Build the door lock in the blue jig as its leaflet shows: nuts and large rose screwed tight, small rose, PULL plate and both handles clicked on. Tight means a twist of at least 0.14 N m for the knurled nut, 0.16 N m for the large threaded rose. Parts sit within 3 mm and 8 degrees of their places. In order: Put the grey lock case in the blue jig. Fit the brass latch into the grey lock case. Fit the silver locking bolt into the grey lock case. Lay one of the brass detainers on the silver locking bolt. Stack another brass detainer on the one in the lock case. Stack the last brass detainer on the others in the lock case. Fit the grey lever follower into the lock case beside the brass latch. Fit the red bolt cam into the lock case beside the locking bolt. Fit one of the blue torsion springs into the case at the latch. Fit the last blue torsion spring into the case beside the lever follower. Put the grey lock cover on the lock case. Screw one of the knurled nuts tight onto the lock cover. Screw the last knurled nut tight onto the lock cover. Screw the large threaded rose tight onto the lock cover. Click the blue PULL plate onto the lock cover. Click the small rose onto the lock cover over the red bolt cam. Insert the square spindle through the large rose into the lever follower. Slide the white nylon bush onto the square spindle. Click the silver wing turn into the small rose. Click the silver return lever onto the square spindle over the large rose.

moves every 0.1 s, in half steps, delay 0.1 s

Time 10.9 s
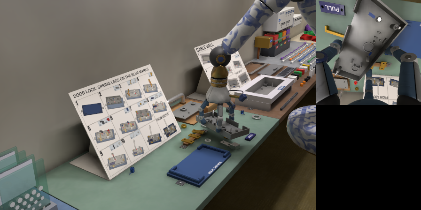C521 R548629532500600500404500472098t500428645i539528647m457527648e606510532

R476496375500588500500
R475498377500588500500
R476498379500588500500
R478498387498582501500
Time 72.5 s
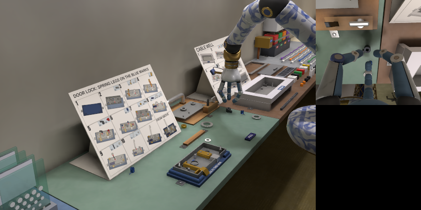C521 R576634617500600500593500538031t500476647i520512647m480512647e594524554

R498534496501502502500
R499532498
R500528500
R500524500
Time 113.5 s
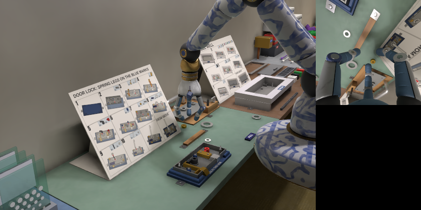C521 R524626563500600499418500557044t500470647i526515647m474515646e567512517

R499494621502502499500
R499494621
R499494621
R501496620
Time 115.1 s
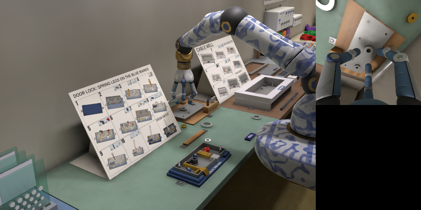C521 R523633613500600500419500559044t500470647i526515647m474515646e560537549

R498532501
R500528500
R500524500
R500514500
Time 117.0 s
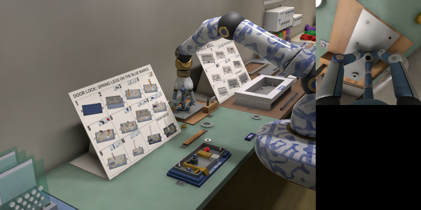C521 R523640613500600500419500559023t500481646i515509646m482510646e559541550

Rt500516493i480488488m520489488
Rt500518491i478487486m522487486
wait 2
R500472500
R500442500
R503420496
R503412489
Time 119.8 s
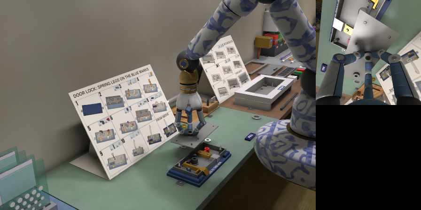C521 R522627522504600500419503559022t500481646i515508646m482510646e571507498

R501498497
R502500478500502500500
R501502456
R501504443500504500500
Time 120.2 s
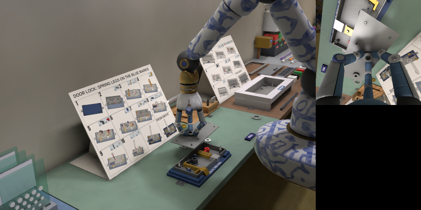C521 R523627518504600500420503559022t500481646i515509646m482510646e572506496

R504504439499504498500
R505504438499504498500
R504506439500504500500e506502465
R503508446500504500500
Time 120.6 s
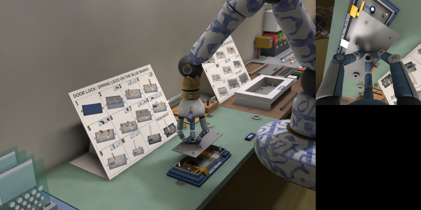C521 R523629504504600500422503562022t500481646i515509646m482510646e574506489

R503510455
R501506477
R501500493
hold
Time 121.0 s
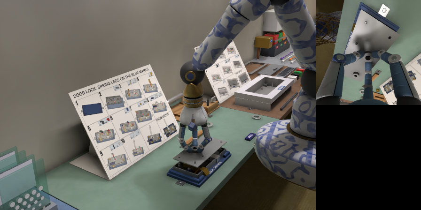C521 R524630498505600500422504563022t500480646i515509646m482510646e574507486

hold
R500500500499500498500
R500504500497498499500
R500508500
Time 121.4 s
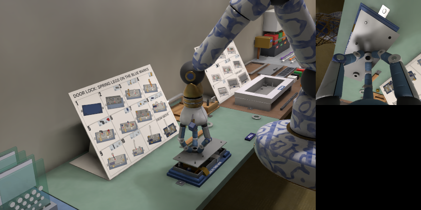C521 R524631498505600499422505562022t500480646i515509646m482510646e573507487

R500512500499498498500
R500516500
R500518500
R501516502
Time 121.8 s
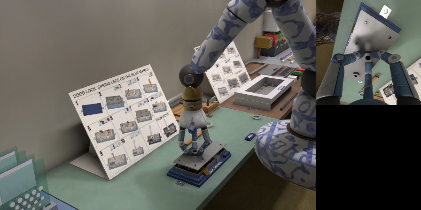C521 R524634498506600499421505562022t500480646i515509646m482510646e570509487

R500514500
R500510500
hold
hold
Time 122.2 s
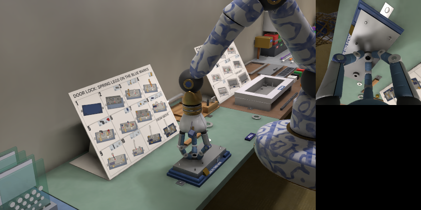C521 R524636498506600499421505562022t500480646i515508646m482510646e569510487

R502500499t500509497i488495495m512492494
Rt500499500i499500500m501500500
Ri501500500m499500500
Rt500499500i501501500m499500500
Rt500499500i502501500m499500500
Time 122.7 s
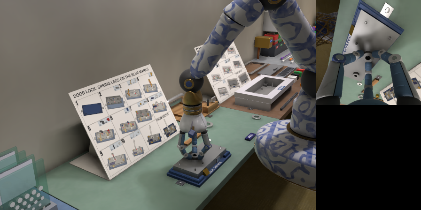C521 R524636498506600499421505562027t500478647i517510646m480511647e569510487

Rt500498500i502501500m498501500
Rt500495499i507504500m495503499
Rt500496500i508505501m494503500
Ri509505501
Ri507504501m500500501
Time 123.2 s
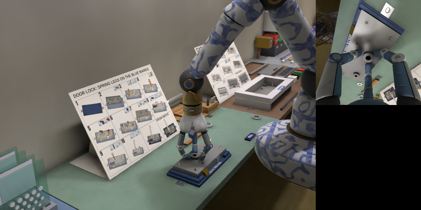C521 R524636498506600499421505562038t500474647i522513646m475514646e569510487

Ri506504501
Ri505503501m502499500
hold
hold
R499474503t500501500i498499501m501499500
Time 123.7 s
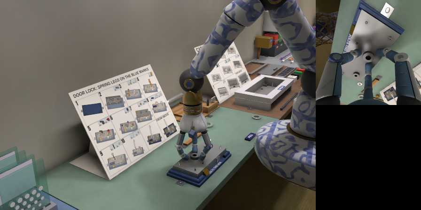C521 R524636498506600499421505562040t500473647i525515646m476513647e569510487

R499450512500496500500t500504498i497498499m505497498
R501454547501482502500t500509496i489494496m511494495
R497472588499466503500t500499500i498499500m500501500
R497490613498456501500
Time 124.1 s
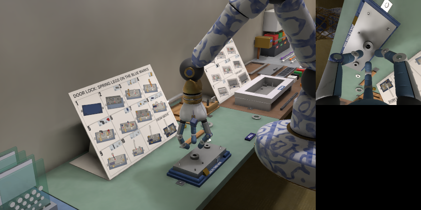C521 R524628508504600499414504550026t500479644i519512644m483510644e574506493

R498498619499452503500
R499502616499452503500m497501501
R500502618501454502500
R499502621501452502500
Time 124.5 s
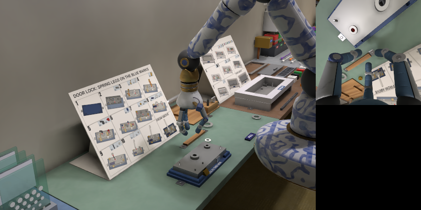C521 R523628537503600499401503513036t500474646i522513646m478513646e571507507

R498502619500452504500
R499502621500452504500
R501502620502452504500e490524562
R501506615501454502500
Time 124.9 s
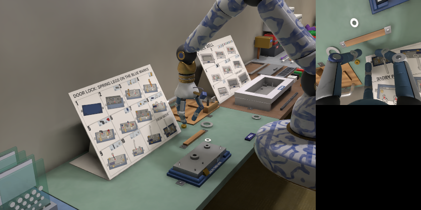C521 R522628560501600499402501481036t500474646i522513646m478513646e569512522

R500510605501458502500
R499526571504472503500
R499538532504486503500
R499526507
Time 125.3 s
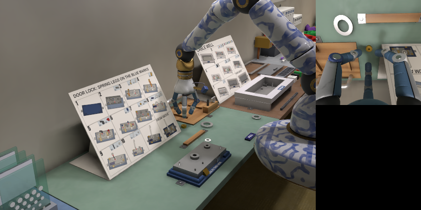C521 R522633576500600500409500459036t500474646i522513646m478513646e566518533

R499508503
R500500500500500500500
hold
hold
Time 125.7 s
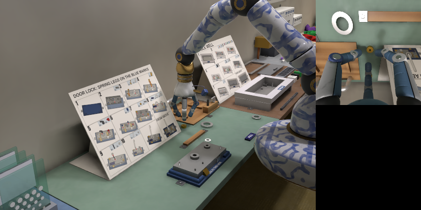C521 R522635576500600500409500459036t500474646i522513646m478513646e566519534

R497514495
R495530491
R496534493
R498532496
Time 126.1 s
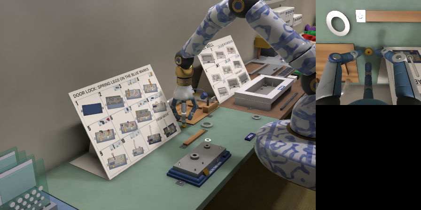C521 R521640575500600500409500459036t500474646i522513646m478513646e564521534

R499528498
R500524500
R500514500
hold
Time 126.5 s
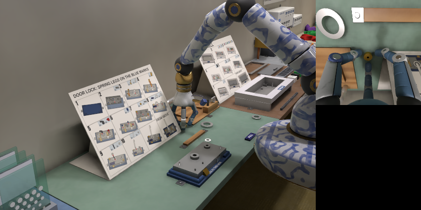C521 R521645575500600500409500459036t500474646i522513646m478513646e562524536

R500500500
hold
Rt500502500i498499500m502499500
Rt500504500i496498500m504498500
Rt500504500
Rt500504500i496498500m504498500
Rt500504500i496498500m504498500
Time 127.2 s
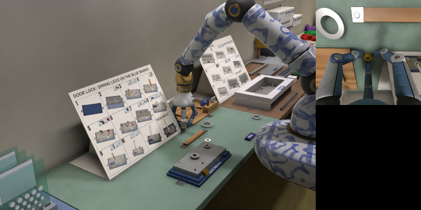C521 R521645575500600500409500459027t500478646i519511646m481511646e562524536

Rt500504500i496497500m504498500
Rt500504500i496497500m504498500
Rt500504500i496497500m504498500
Rt500500501i496498500m504498500
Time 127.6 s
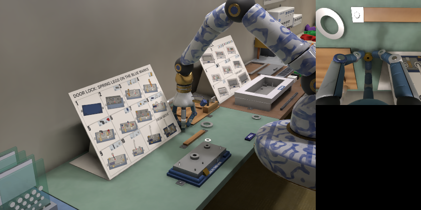C521 R521645575500600500409500459019t500482647i515509647m485509647e562524536

Rt500503499i496497498m504497498
Rt500507496i491495494m509494494
Rt500511494i487492492m513492492
Ri487493493
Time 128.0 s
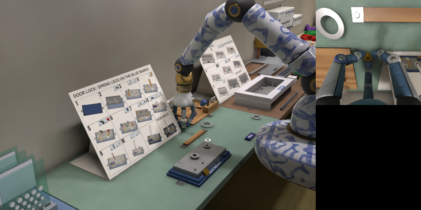C521 R521645575500600500409500459016t500483646i513507646m486508646e562524536

hold
Ri488494494
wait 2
R502472499
R503444494
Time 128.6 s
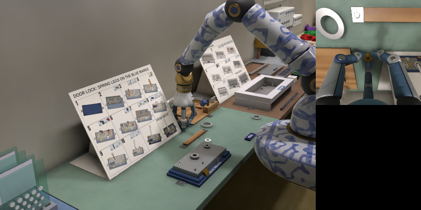C521 R521644575500600500409500459016t500484646i513507646m486508646e563523535

R512432468
R521438441500498500500
R525460412500488500500
R524482389500474500500
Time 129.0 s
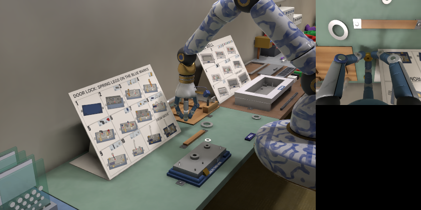C521 R524631566499600501410500457016t500484646i513507646m486508646e571511526

R508494384499444498500
R490494392499416498500
R479494398499402498500
R475494400499398498500
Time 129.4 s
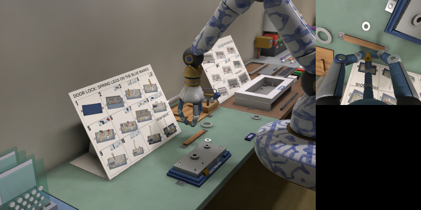C521 R524629540499600501447500415016t500484646i513507646m486508646e575506518

R473494403499398498500e497496477
R473492408499398498500
R474492405500398500500
R473492403500398500500
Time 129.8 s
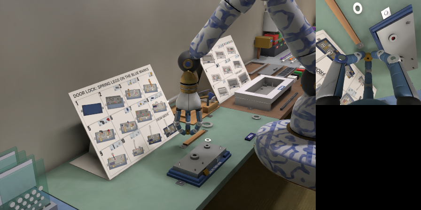C521 R519628519500600501522501402016t500484646i513507646m486508646e574506514

R474492405500402500500
R475494407498402501500
R475494407497400499500
R476496413500408500500
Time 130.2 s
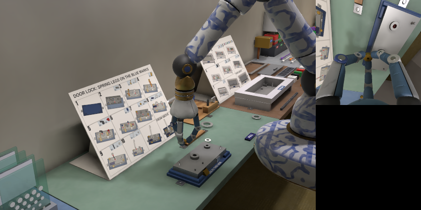C521 R514626498500600500583500444016t500484646i513507646m486508646e571508511

R484506436500432500500
R492516459498456501500
R495514482498480501500
hold
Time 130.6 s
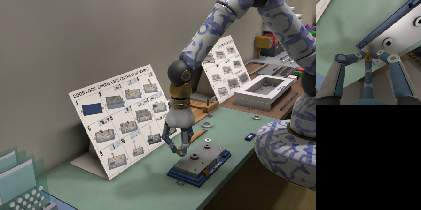C521 R511628488500600500597500477016t500484646i513507646m486508646e567511510

hold
hold
R500500500
hold
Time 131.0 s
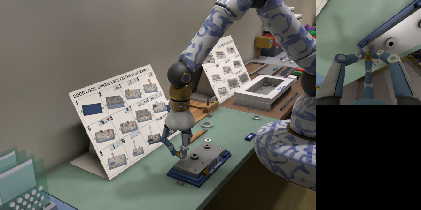C521 R511628488500600500598500478016t500484646i513507646m486508646e567511510

R500508500
R501518502
R501522502
R501520502
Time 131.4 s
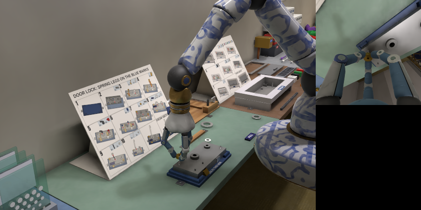C521 R511632488500600500598500478016t500484646i513507646m486508646e565512510

R501522502e489508492
R500522500
R499514498
Rt500509496i488495494
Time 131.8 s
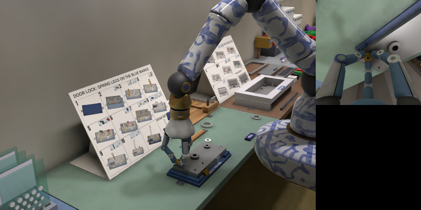C521 R511636488500600500598500478016t500484646i513507646m486508646e563514509

hold
hold
R500502500500544500500
R500502500500588500500
R500502500500604500500
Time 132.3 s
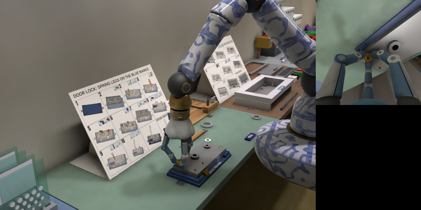C521 R511636488500600500586500449016t500484646i513508646m486508646e563513506

R500502500500608500500
R500502500500608500500
R500502500500608500500
R500500500500608500500e504498461
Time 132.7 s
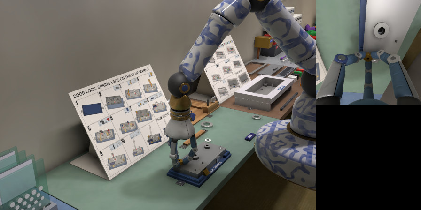C521 R511636488500600500523500403016t500484646i513508646m486508646e564512500

R499500503500608500500
R499502503500608500500
R501502502500606500500
R501500502500606500500
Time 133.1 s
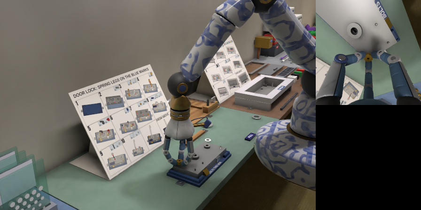C521 R511636488500600500455500411016t500484646i514508646m486509646e565512493

R500500500500608500500
R501502502500606500500i487495493m512490492
R501502502500606500500e504506461
R501500502500608500500
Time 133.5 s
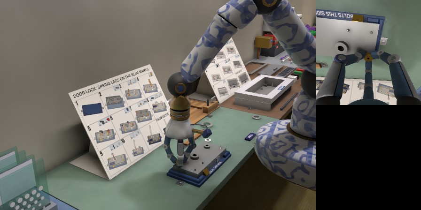C521 R511636488500600500405500470016t500484646i514508646m487509646e566513485

R501500502500608500500
R501500502501606502500
R501500502501606502500
R501500502498606501500
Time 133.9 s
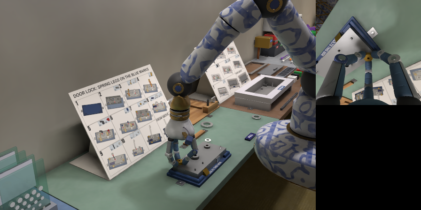C521 R511636488500600501417499556016t500484646i514508646m487508646e567515478

R501500502498606501500e504512461
R503500501500604500500
R503500501500606500500
R501500502500608500500
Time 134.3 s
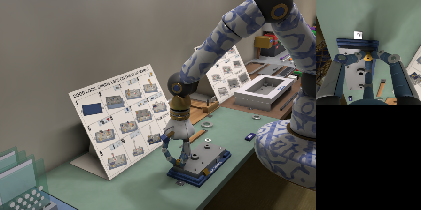C521 R511636488500600500473500596016t500484646i514508646m487508645e567517470

R502500499500604500500
R502500499500604500500m511492494
R502500499500606500500
R500500500500606500500e505524459
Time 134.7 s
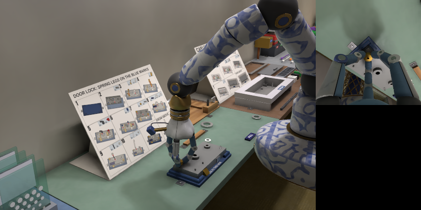C521 R511636488500600500550500587016t500484646i514508646m486508646e568521463

R500500500500598500500
R500500500501562502500
hold
R500500500500502500500
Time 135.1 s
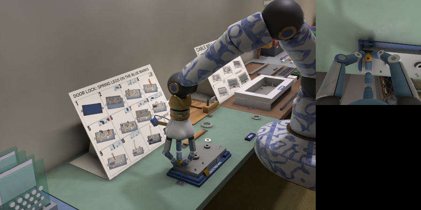C521 R511636488499600500589500546016t500484646i513508646m486508646e569524458

hold
Rt500507497i491496496m510493495
Rt500502499i497498499m503498499
R500500500500494500500t500499500i501500500m499500500
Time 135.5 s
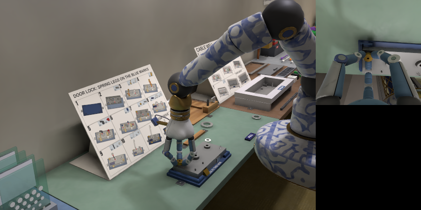C521 R511636488500600500589500546017t500484646i514508646m486508646e569524458

R500500500500456500500t500499500i501501500m499500500
R500500500502416499500t500498500i501501500m499501500
R500500500502398499500t500498500i502501500m498502500
R501500502499394498500t500496500i503502500m497503500e495482532
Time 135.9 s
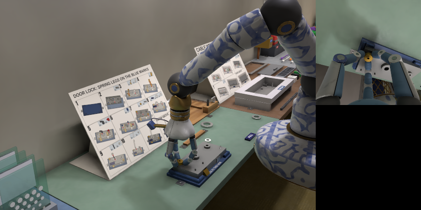C521 R511636488500600501554499584021t500481646i515510646m484509646e568521463

R501500502499396498500t500497500
R500500500500396500500t500498500i503501500
R500498500500394500500t500499500m498501500
R500498500500394500500t500499500i502501500
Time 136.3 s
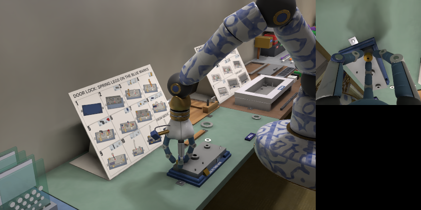C521 R511636488500600500468500595028t500478646i519511646m481512646e567517470

R500498500500394500500
R500500500500394500500t500499500
R501500502499394498500
R501500502499396498500e496492530
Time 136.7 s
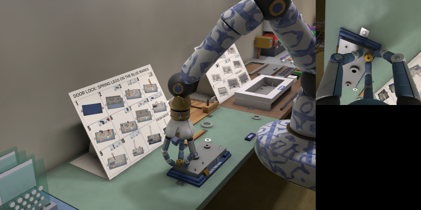C521 R511636488500600500414500551030t500477646i520512646m480512646e566514479

R500500500500396500500
R500500500500396500500
R498498501500394500500
R500498500500396500500
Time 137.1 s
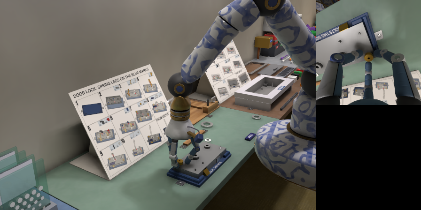C521 R511636488500600500403500475030t500477646i520512646m480512646e565513486

R502500499500396500500
R500500500500396500500
R498500501500396500500
R500500500502396499500e495500525
